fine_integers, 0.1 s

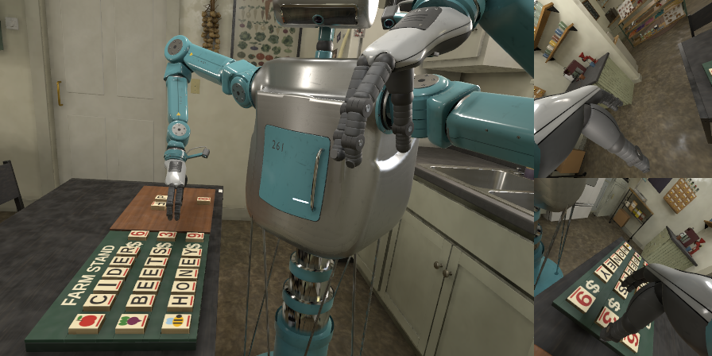R 249 -310 868, 0 0 -100, 60 80 0, 84, tips 15 -3 125, 21 97 126, 4 96 125. L 387 339 1183, 0 0 -100, -100 0 0, 96, tips 15 12 123, 21 -106 124, 4 -106 125. Base. Camera 709 509 1234, -68 -69 -27, -73 68 9
24906,-30952,86798,-10006,-29763,-29,8442,1459,-291,12453,2144,9666,12558,357,9636,12545,38746,33891,118267,22208,-22205,-12,9600,1520,1203,12308,2118,-10568,12423,412,-10621,12530,0,0,0

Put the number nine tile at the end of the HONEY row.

25167,-32682,88588,-10018,-29756,-30,9600,1464,-988,12354,2142,10417,12458,410,10339,12538,38716,33895,118281,22210,-22207,-7,9600,1520,1203,12308,2118,-10568,12423,412,-10621,12529,-8,-12,-1
